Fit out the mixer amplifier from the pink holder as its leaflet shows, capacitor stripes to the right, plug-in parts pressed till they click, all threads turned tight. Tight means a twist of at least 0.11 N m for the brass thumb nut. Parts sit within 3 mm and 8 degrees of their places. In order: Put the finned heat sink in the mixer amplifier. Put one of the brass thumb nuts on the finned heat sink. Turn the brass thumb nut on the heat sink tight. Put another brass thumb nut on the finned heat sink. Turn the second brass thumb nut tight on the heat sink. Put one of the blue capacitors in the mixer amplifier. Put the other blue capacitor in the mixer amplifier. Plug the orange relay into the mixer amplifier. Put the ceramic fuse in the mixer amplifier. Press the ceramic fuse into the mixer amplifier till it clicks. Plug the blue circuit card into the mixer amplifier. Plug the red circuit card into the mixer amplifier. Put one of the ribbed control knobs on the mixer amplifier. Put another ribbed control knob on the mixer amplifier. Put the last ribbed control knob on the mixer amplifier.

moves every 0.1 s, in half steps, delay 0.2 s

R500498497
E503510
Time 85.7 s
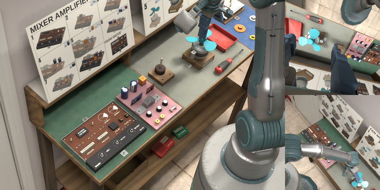C551 R580803571500600500435500424090e597683494

E512534
E525569
E537603
E545626
E547633
E543621
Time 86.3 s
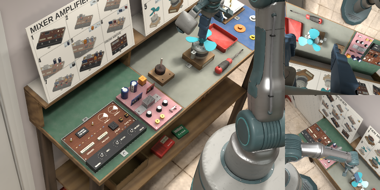C551 R580803571500600500435500424090e597683494

E532591
E519554
hold
hold
hold
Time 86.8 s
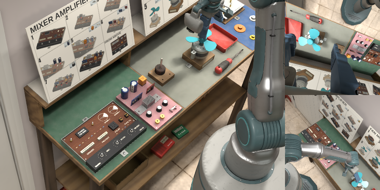C551 R580803571500600500435500424090e597683494

hold
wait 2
B497500500
B486501500
B470503500
B456504500
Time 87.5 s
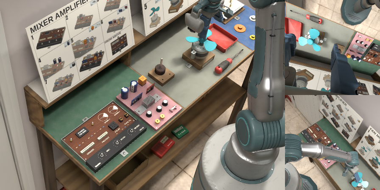C551 R581803571500600500435500424090e598683494

B450504500
R500496497 B453504500
B465503500
B482501500
hold
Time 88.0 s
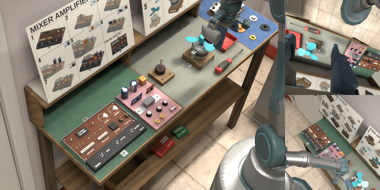C551 R595802556500600500435500424090e612683480

hold
hold
hold
hold
hold
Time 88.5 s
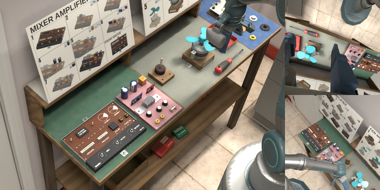C551 R597803554500600499435500424090e615684477

hold
R477502485500500500462
R453506472
R424512457500502500500
R412516452
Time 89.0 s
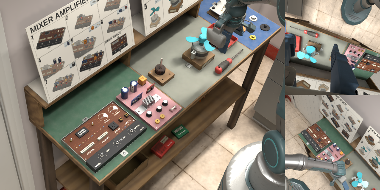C551 R597803553500600499435500424088e614683477

R405520447
R403522446501502502500
R402524445
R402526445
R403528447
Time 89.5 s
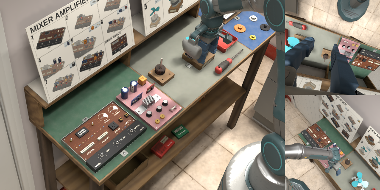C551 R573808541501600500434501425052e603683473

R404532449499502501500
R406538447
R408542451
R416548454
R428552462500502503500
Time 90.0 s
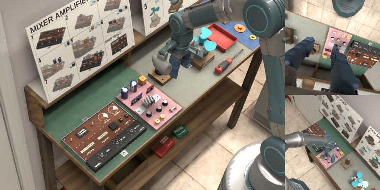C551 R551816530501600500433501426052e593687472

R453552472
R472542485
R490524493
hold
hold
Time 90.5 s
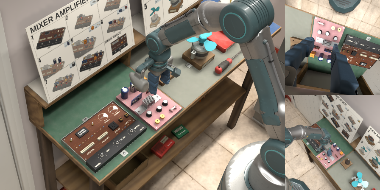C551 R535828521501600500432500427052e581693474

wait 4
R501496499
hold
hold
hold
R490518509501502499500
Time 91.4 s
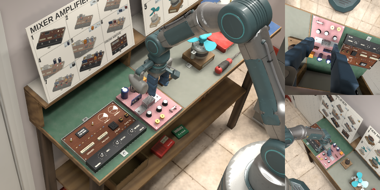C551 R535829521500600500432500426052e580694475

R481540520
R475566526499502499500
R479574522
R487568512500502500500
R494552503
R499526499501502501500
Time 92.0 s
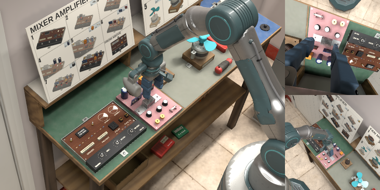C551 R531841526501600499431500427052e573703481

hold
hold
R501498499
hold
R501502499
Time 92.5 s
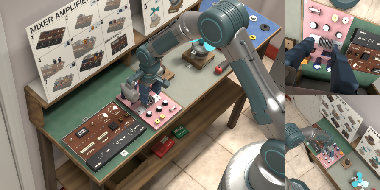C551 R530848526501600499430500428052e570708484

R503508497
R503516497
R501522499
R501526499
R501526499
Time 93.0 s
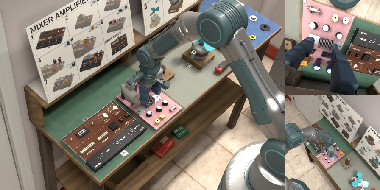C551 R530851526501600499430500428052e569710485

R501522499
R503516500
hold
hold
R501498499
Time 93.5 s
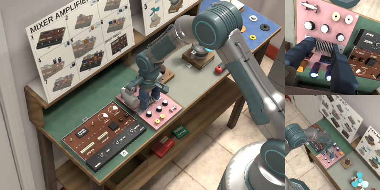C551 R530857526501600499430500428052e568713487

hold
hold
R500496497500500500460
R500496497500500500460
R501498499500500500460
hold
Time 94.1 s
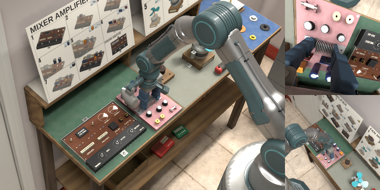C551 R530857526501600499430500428052e568713487

R501498499501500501490
R501498499500500500490
R501498499500500500490
hold
hold
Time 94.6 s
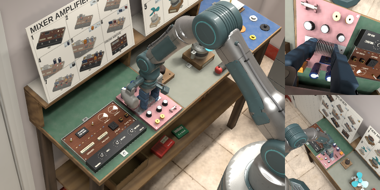C551 R530857527501600499430500428043e568713487

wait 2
R499472499
R493448493
R466434477
R439444456
R411460445
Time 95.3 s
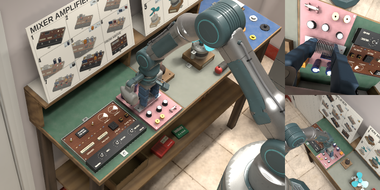C551 R529851526500600500430500428043e569710486

R401476440500498500500
R399488436
R400492436
R401494437
R401496437
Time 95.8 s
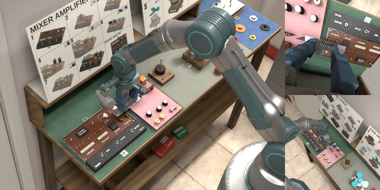C551 R506844512501600500431501428043e561709475

R401498437
R401500437
R405506441
R416512447
R442522462
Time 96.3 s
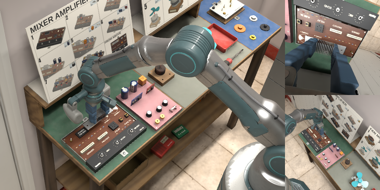C551 R481844497502600500431501428043e549717465

R465528478
R487520493
R499506499
hold
hold
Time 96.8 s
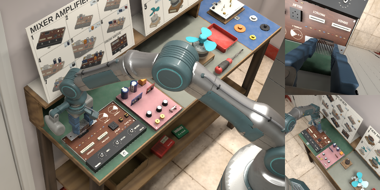C551 R469850490501600500431501428043e541727461

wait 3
R504496502
hold
R504496502
hold
hold
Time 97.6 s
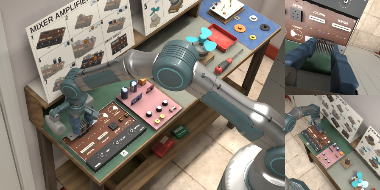C551 R470849490501600500431500428043e541727461

R503502500
R501508501
R501512501
R503510500
R504508499
R503504500
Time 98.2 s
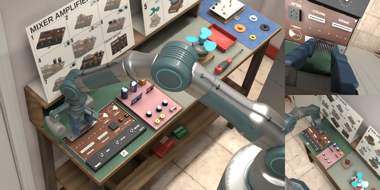C551 R469852490501600500431500428043e540728462

hold
hold
hold
R503502500
R503506500
R503510500
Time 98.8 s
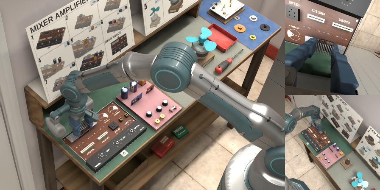C551 R470853490501600500431500428043e540729462

R503506500
hold
hold
R503498500500502500510
R503498500500502500507
hold
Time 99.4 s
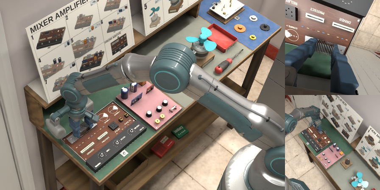C551 R470855490501600500431500428043e539730462

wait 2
R503496500
R501494499
R501484499
R501472499
R503464500
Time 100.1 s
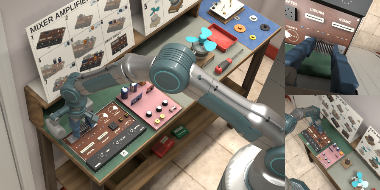C551 R469855490501600500430500428050e539730462

R503464500
R503476500
hold
R503496500
hold
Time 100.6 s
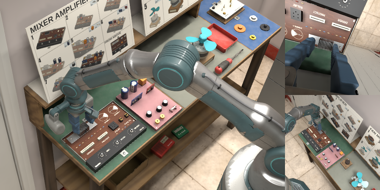C551 R469848490501600500430500428050e541726461

hold
R525492506500514503475
R549488511497528506500
R578486520496536504500
R593490525496538505500
R602494528496538505500
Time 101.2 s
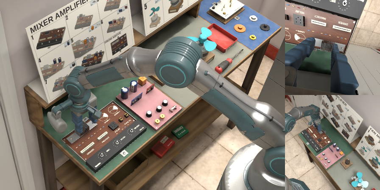C551 R473848491499600499424499435048e544722462

R606494529497538505500
R608496529498538503500
R608500530498538504500
R607502528499536504500
R608502529499536504500
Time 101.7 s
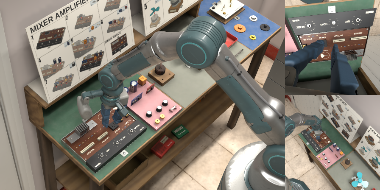C551 R498846497494600497407493463025e556709468

R606504528499536504500
R604508528499538504500
R599512527499538504500
R591516525500538504500
R568518517502536504500
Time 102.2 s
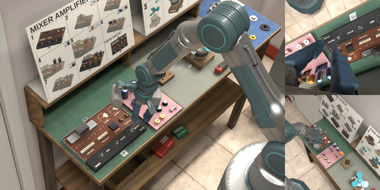C551 R524848505489599499401489494025e569701474

R545520511502534504500
R523514503502522502500
R510506500500510500500
hold
hold
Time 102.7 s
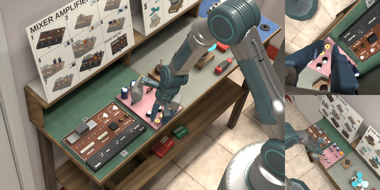C551 R539852509485599503404485523025e575700480

hold
hold
R500498498
R499498496
hold
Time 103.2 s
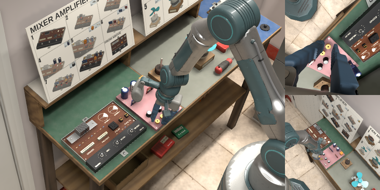C551 R539852509485599503404485524025e575700480

hold
hold
R502506500
R502512500
R501522498
R501526498
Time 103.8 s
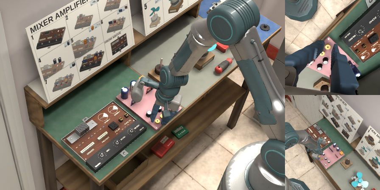C551 R539853509485599503404485524025e575701480

R501524498500500502500
R502514500
R503506497
hold
hold
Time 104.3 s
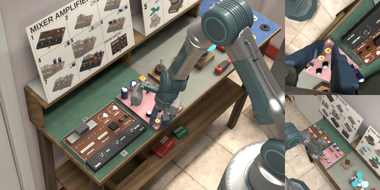C551 R539858509485599503404484524025e572705482

R503500497500500500475
hold
hold
hold
hold
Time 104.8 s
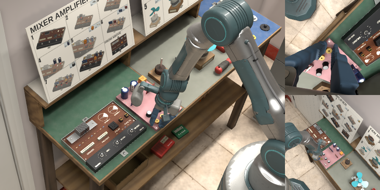C551 R539858509484599503404484524017e572705482

hold
R499480496500490500500
R493460496500478500500
R466452493500468500500
R437460490500464498500
R416474485500462498500
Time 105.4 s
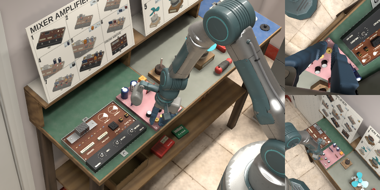C551 R538855508484599502403484517017e574702481

R407484484500462500500
R404492484500460502500
R403494486500460502500
R403494485500462502500
R405494484500462502500
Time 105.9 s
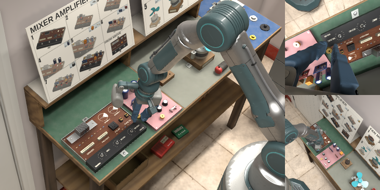C551 R519849506486599497402486485017e567704475

R405496484499460502500
R405498486499460502500
R413502488499462502500
R426504489500462500500
R444508491502462501500
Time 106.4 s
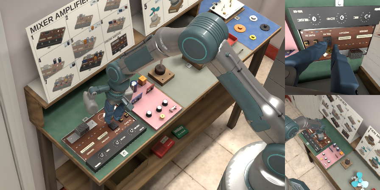C551 R494849502488599492413486453017e556713472

R463510493500464503500
R484508497500476503500
hold
hold
hold
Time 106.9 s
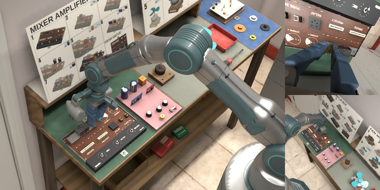C551 R481852500490599489431485429017e549722472

hold
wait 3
R501502501499500499500
R501508501
R501512501
R503510500
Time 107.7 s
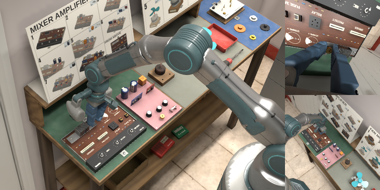C551 R481852500490599489431485429017e549722472

R503506500
R503508500
R503508500
hold
hold
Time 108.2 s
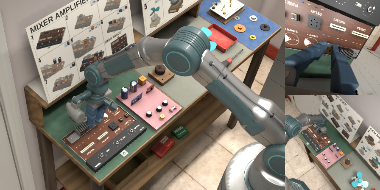C551 R481855501491599489431485429017e548725473

R503500500500500500511
hold
hold
hold
R503498500
hold
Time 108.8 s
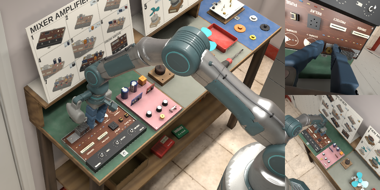C551 R481855501490599488431485429028e547725473

R506496497504500496500
R509496495510500490500
R513496490514500486500
R514498489516500488500
R513498493513500490500
R513498502
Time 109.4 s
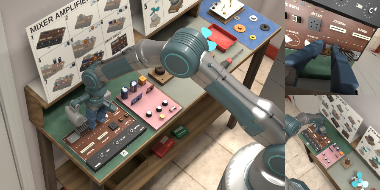C551 R482855500496600494431493428028e546724470

R504496513
R491496522
R478496532
R472496537
R478496529500500500500
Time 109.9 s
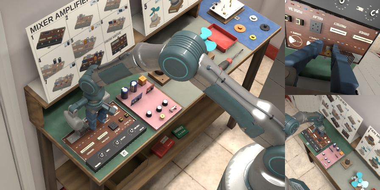C551 R482856501500600499431500428028e545726469

R487496510
R507496487
R532496464
R543496461
R534496481
